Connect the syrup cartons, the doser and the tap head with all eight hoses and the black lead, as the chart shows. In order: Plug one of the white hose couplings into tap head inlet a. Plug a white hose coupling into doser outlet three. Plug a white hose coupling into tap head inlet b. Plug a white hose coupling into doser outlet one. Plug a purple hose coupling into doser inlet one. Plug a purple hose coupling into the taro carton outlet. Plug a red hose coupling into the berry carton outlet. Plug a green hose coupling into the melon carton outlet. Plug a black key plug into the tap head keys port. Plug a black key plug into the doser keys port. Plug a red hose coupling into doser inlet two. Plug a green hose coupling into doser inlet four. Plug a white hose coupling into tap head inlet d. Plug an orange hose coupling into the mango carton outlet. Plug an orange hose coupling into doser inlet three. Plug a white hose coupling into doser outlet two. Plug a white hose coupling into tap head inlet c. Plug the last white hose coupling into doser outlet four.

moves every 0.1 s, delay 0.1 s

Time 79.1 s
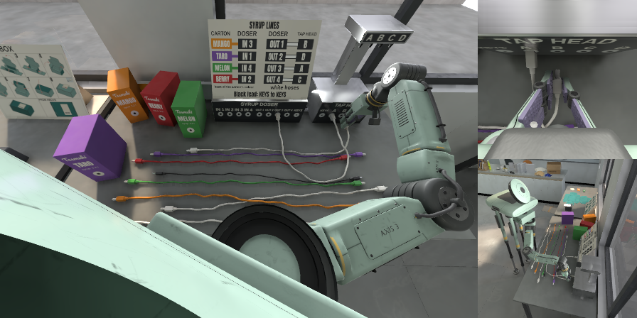C557 R616623376501596526600500498015e593581274 E524557

R502496491
R502496491
R502497491499501500500
R504497491499503500500
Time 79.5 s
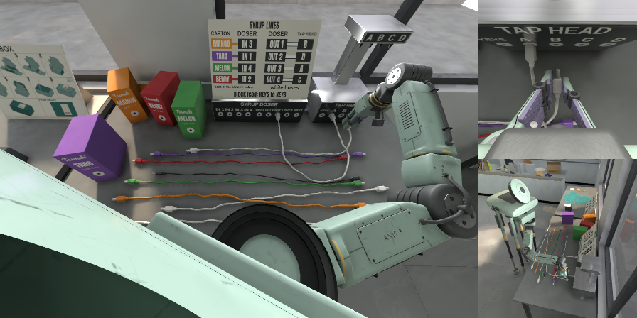C557 R617622373501596527600499498015e594581271 E524557

R505497491500508500500
R505498492500514500500
R505499492500520501500e502497492
R505499493500524501500
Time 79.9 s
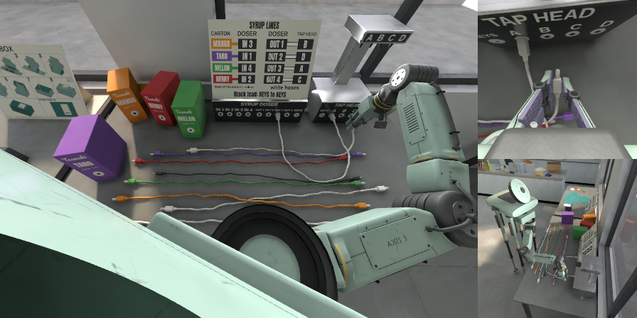C557 R619621369505596526599499485015e594581267 E524557

R506498493500527500500
R506499494500527500500
R507500494500527500500
R507500494500527500500e500495501
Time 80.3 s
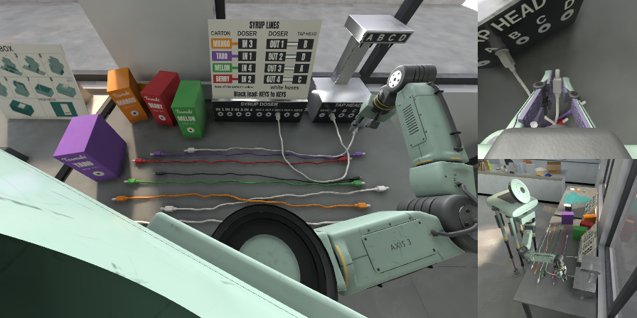C557 R621620366514596523585500448015e595580265 E524557

R507500494500526500500e500493503
R507500494499527500500
R507501495500527500500
R507502496500527500500
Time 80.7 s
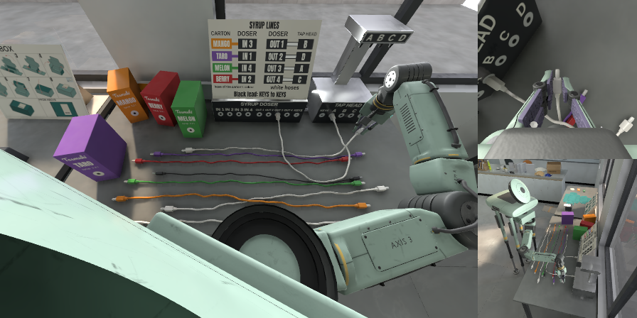C557 R625620363521597515557500418015e595579267 E524557

R507503495500527500500
R507504495500525500500e498498508
R506505496500519500500
R506506496500514500500
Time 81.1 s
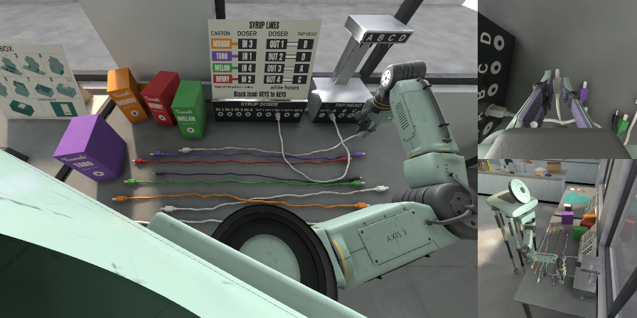C557 R628622361526597504516500401015e594579271 E524557

R505508496500509500500
R504509497
R503509498
R502509499
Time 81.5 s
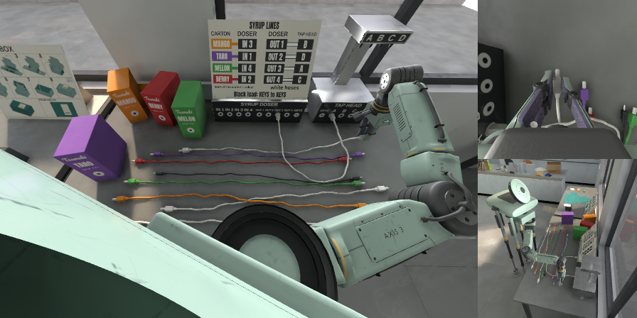C557 R630625359526597502505500400015e594580271 E524557

R501509499
R500507499
R500504500
hold
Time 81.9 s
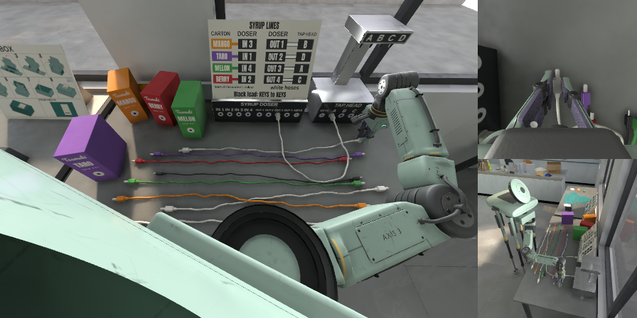C557 R631629359526597502506500400015e594583271 E524557

hold
hold
R500501500
R500503500
R500505500
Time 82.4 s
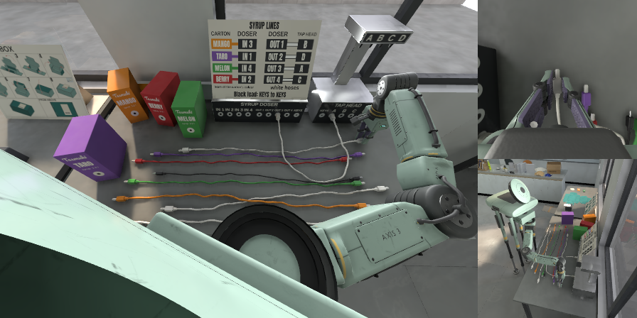C557 R631629359526597502506500400015e594583271 E524557

R500505500
R500505500
R500505500
R500504500
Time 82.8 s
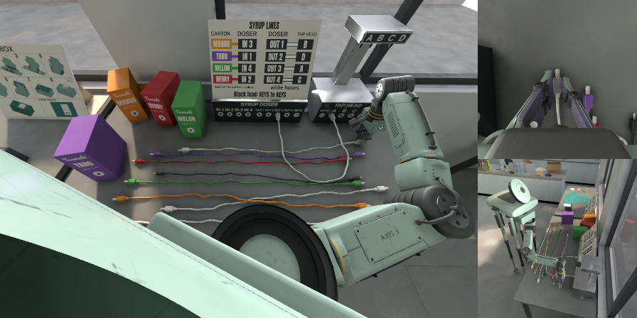C557 R631632359526597502506500400015e593584271 E524557

hold
hold
hold
R500500500500501500510
hold
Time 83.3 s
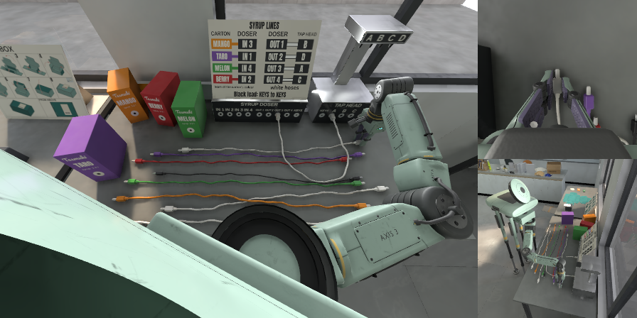C557 R631632359526597502505500400015e593585271 E524557

R500500500500500500500
hold
hold
hold
R500495500
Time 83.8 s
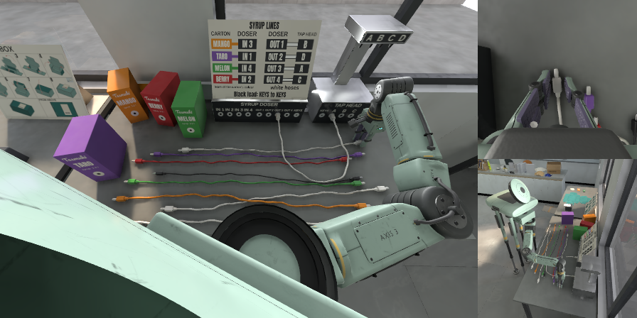C557 R631632359526597502505500400025e593585271 E524557

R500489500500500501500e501490502
R500482500500500502500
R500479500500500503500
R500483501
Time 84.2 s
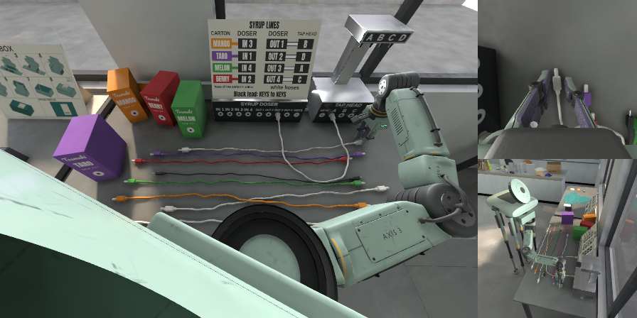C557 R631628359525597502505500400025e594581271 E524557

R501489501500500502500
R500495500
R500499500
hold
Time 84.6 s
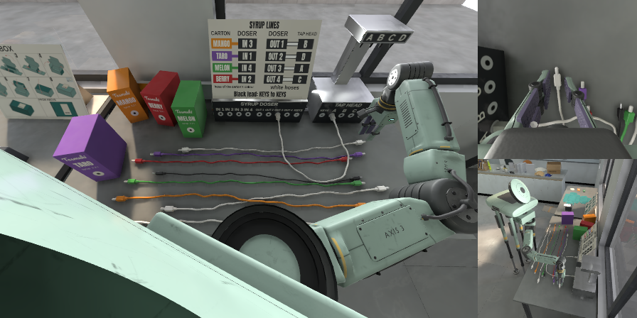C557 R631622359522598502505501400025e593579272 E524557

hold
hold
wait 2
R496503500500498500500
R491507499500497500500
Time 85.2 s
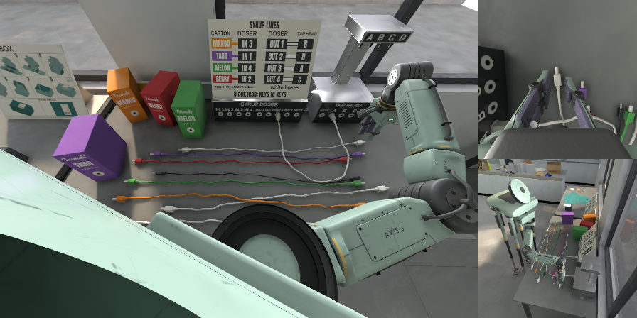C557 R631622359522598502505501400025e593579272 E524557

R490511499500496500500
R492514500500495500500
R496513500500496500500
R499512499
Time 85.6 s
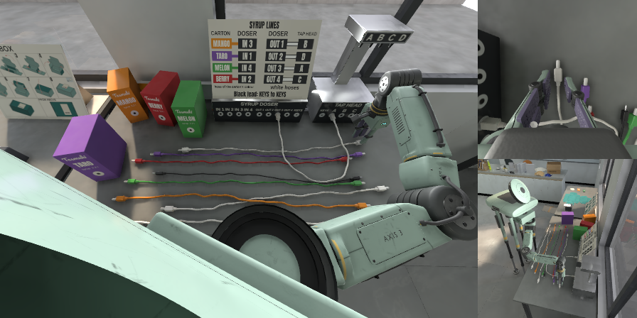C557 R627628359522598503512501401025e594583270 E524557

R500510500
R500509500e500502499
R500507500
R500505500
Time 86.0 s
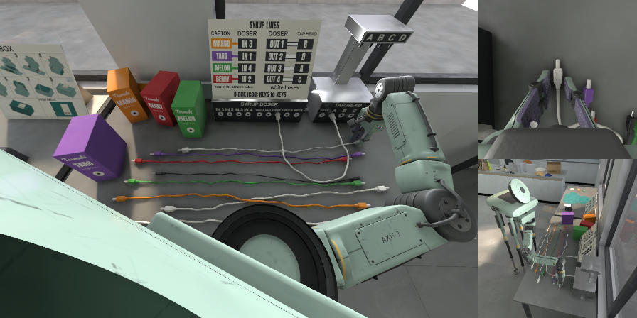C557 R627632359522598503513500401025e594584269 E524557

hold
hold
hold
R500500500500500500483
hold
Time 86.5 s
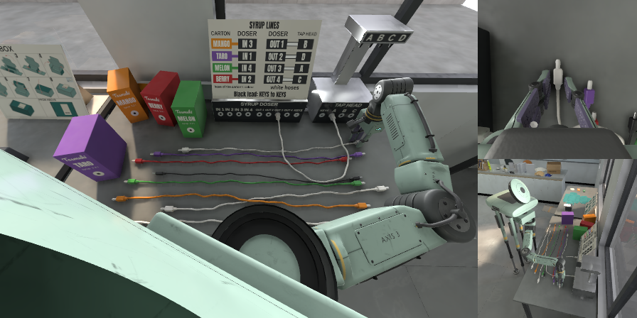C557 R627633359522598503513501401024e594585269 E524557

hold
hold
hold
hold
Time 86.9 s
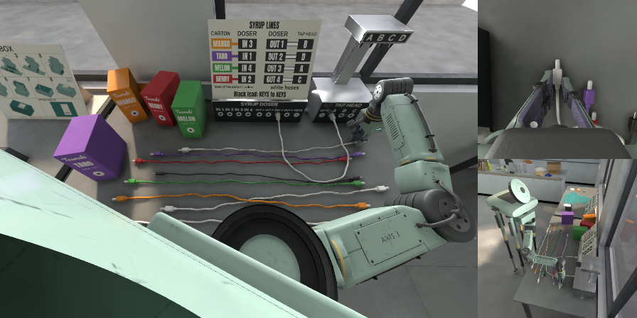C557 R627633359522598503513501401015e594585269 E524557

hold
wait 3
R500496500
R499491500
R499488501
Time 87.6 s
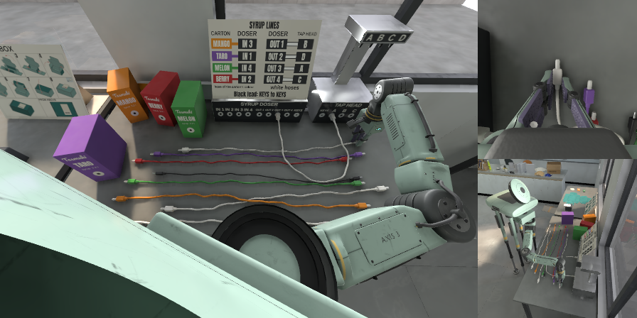C557 R627632359522598503513501401015e594585269 E524557

R499487501500499500500
R499487501499498500500
R499486502499496500500
R498487503500490500500
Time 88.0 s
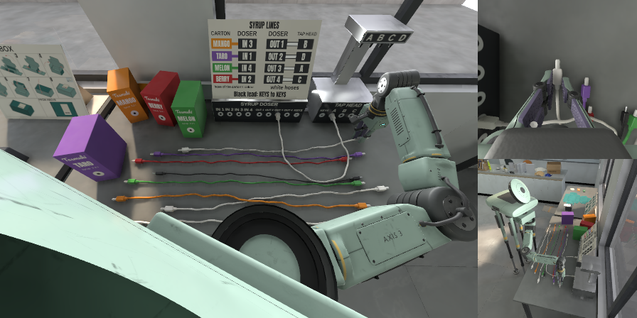C557 R626627359522598503514500401015e594582270 E524557

R497488503500483500500e501492494
R497488503500478500500e502491493
R496488504500473500500e502494494
R495490505500471500500e501498494
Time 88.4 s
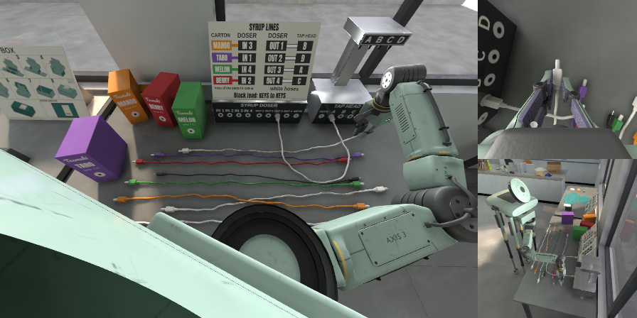C557 R625622361521598508537500407015e594580269 E524557

R494490507500471500500e501496496
R493493507500471500500e501496499
R493495508500471500500
R493494509500471501500
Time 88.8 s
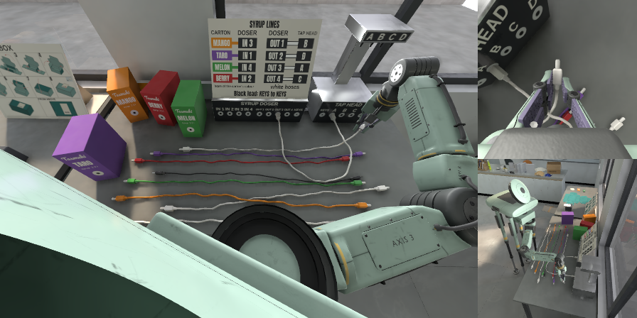C557 R623616363515598516573499432015e595576267 E524557

R493496509500472500500
R493499510500472500500
R493501511500472500500e498497507
R494502511500476500500e497498509
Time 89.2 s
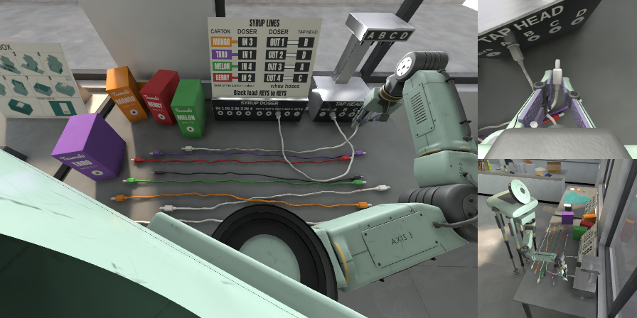C557 R619615368505598521597500474015e594576270 E524557

R495503510500482500500e497501509
R496507510500490500500
R497508511500496499500
R497507509500499499500
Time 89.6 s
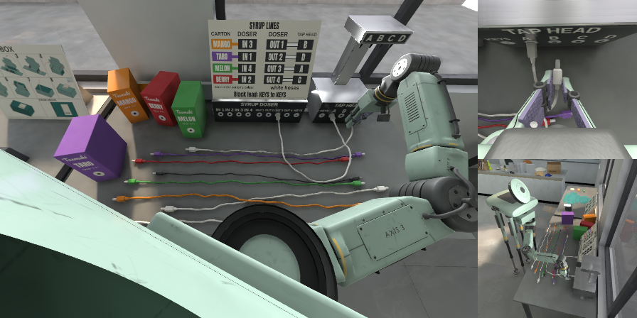C557 R617618372501598522600500497015e593578274 E524557

R498510508
R500510507
R500508505
R499503503
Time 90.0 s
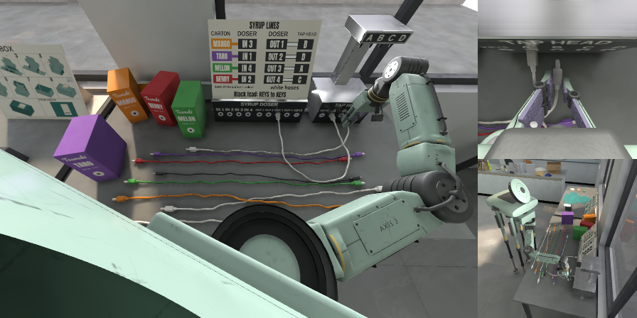C557 R616622376501598522600500498015e592580277 E524557

hold
R500500500
hold
hold
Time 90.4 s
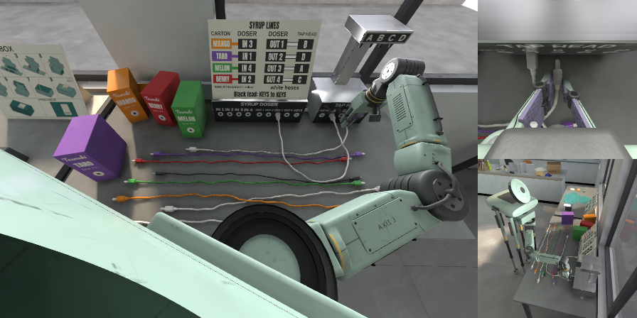C557 R616623376501598522600499497015e592580278 E524557

hold
hold
R501500501
R501500503
R501499505
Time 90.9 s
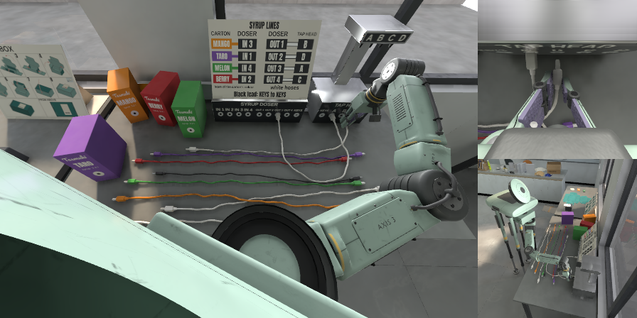C557 R616623377501598522600499497015e592580278 E524557

R500499505
R500500505
R500500506
R500500506
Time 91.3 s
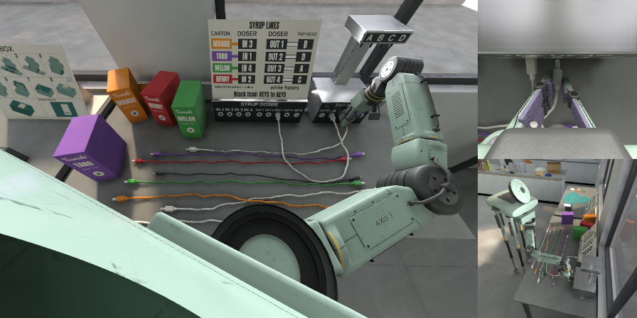C557 R617622380501598522600499498015e590579281 E524557

R500500505
R501500505
R501500506
R501500507501500500500
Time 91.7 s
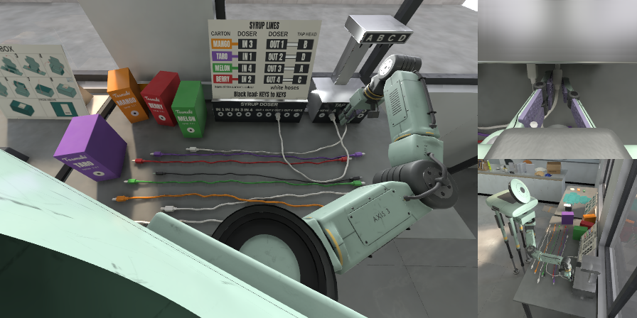C557 R617622381501598521600500498015e590579283 E524557

R501500508502500500500
R500500507502500499500
R499500509
R499500510
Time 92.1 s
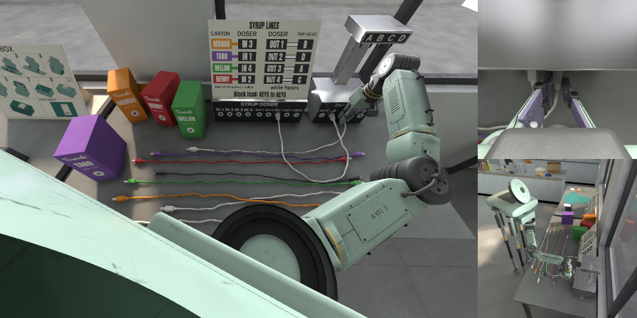C557 R616622383501598521600500498015e589579285 E524557

R498500512
R498500512
R497500510503500500500
hold
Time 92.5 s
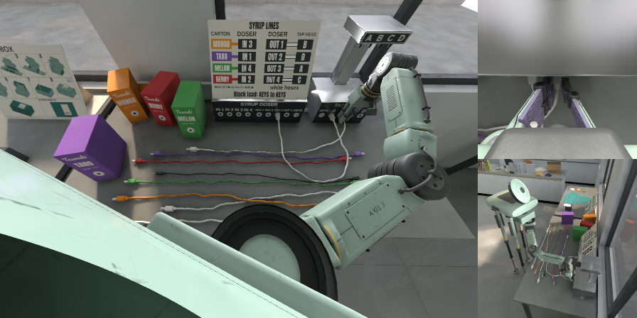C557 R616622384501598521600499498015e588579287 E524557

hold
R500500506502500500500
R501500503
R501500501
R501500499
R500500499
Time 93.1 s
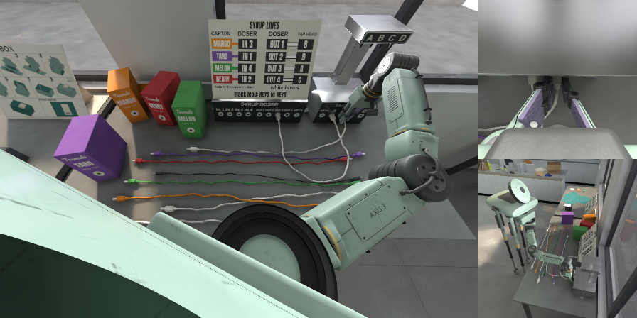C557 R617622383501598521600500498015e588579286 E524557

R500500499
hold
hold
R500500499499501500510
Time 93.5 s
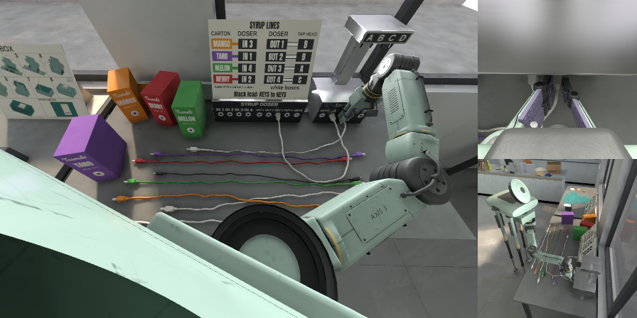C557 R617623383501597522600500498015e589579285 E524557

hold
R501500499500500500500
hold
hold
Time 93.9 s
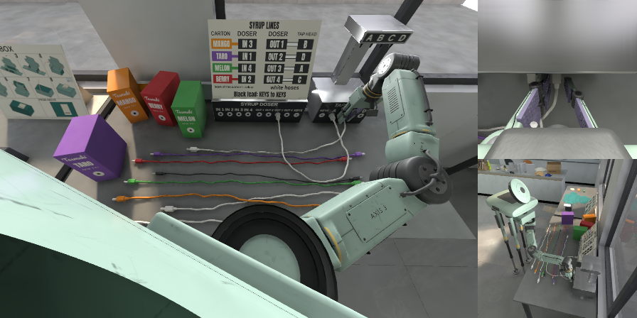C557 R617622383501598522600500498025e589579285 E524557

R499500500
hold
hold
hold
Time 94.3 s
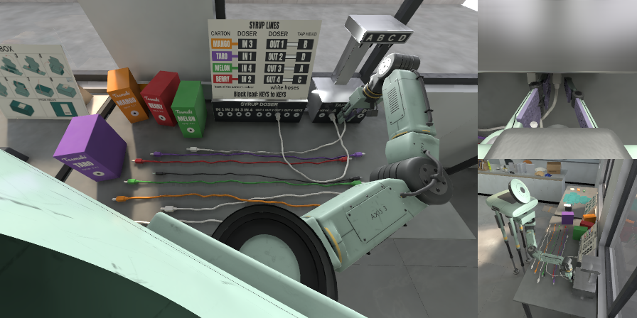C557 R617622383501598522600500498025e589579285 E524557

R500495498e501495497
R500489494e503492493
R500484485e507492485
R500483477
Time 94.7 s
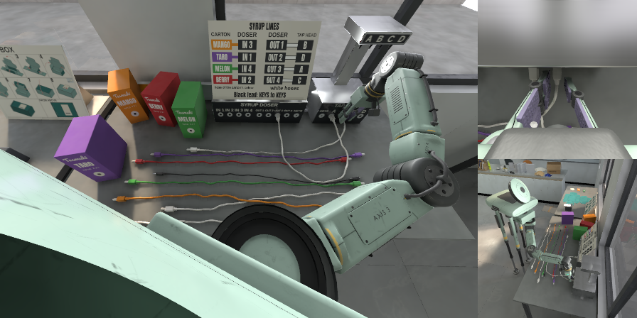C557 R617618380501598522600499498025e590576281 E524557

R499486476500499500500
R496492478500497500500
R485498481500494501500
R472499483500491501500
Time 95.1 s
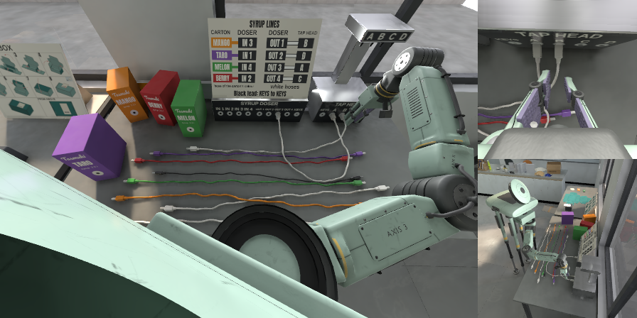C557 R615614371501597522600499501025e593576273 E524557

R458499485499487500500
R448499486499485500500e503503485
R441501488499483501500
R439501490499481501500
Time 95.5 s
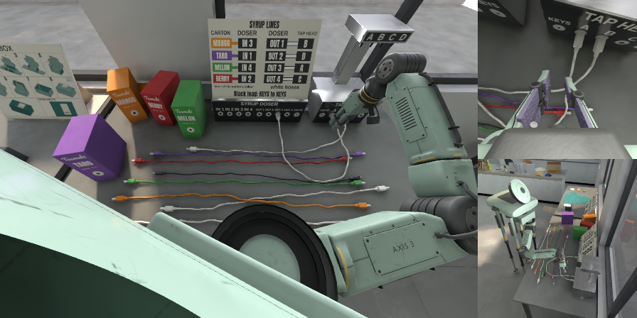C557 R596614364497598522598498520025e595579265 E524557

R437502492499480501500e499507503
R437501493500480501500e499503505
R437501493500480501500
R437502494499480501500
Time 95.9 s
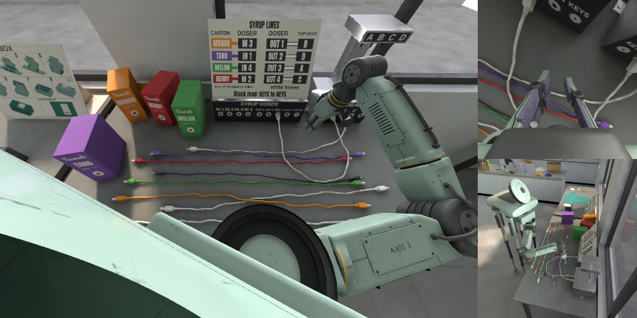C557 R565614360490598520586498552025e595582266 E524557

R438502495499480501500
R436502495499480501500e494501523
R437501495500480500500e492497527
R439501496500480500500e490499530
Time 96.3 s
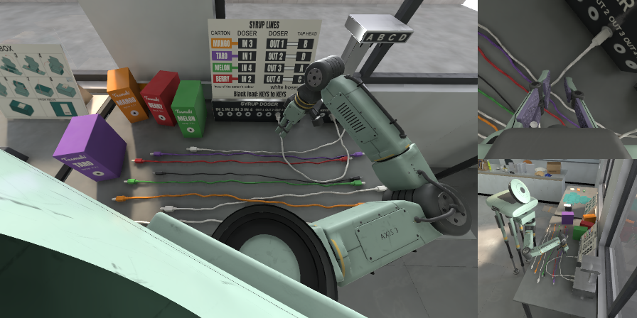C557 R541616358485598515569499572025e593584273 E524557

R437502496500480501500e487501534
R437503495499481501500e484500537
R438503495499481501500e481499538
R439503495500481500500e479498538
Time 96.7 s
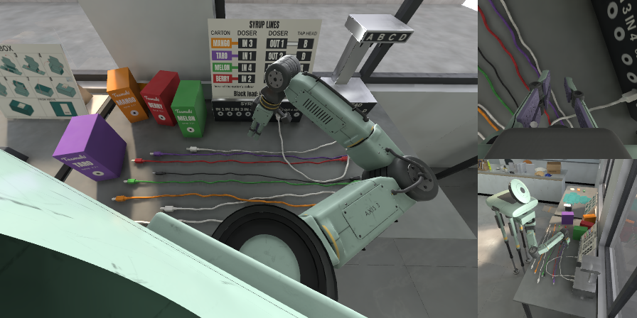C557 R510617356481598509542500591025e585583292 E524557

R437504495500481500500e474499541
R437504495500481501500e470500541
R439504495500484501500e467498539
R441505494500487501500e465499536
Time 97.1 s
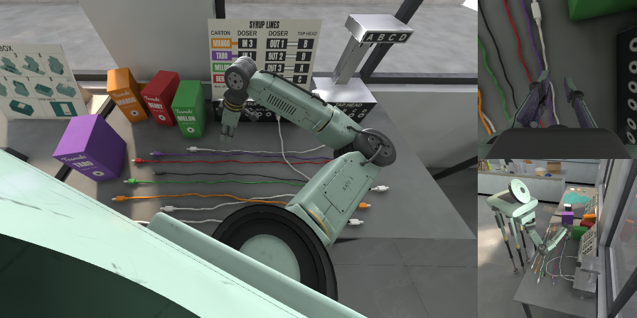C557 R485618354480598504517500598025e576581306 E524557

R446506494500491501500e464501532
R452507495500494501500e466501527
R463507496501496500500e473500520
R472506496e480500514
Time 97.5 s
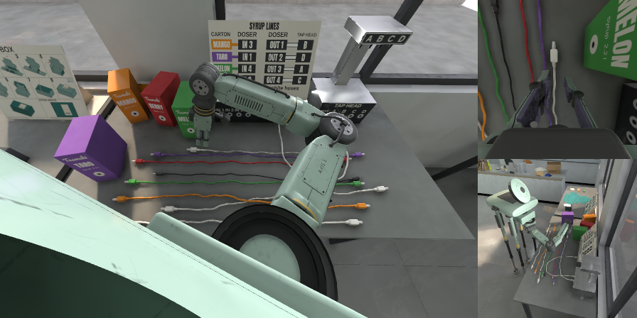C557 R463622352479598501505500600025e560582321 E524557

R481505497500500501500e488500508
R490503499e493500504
R496502500e498503501
hold
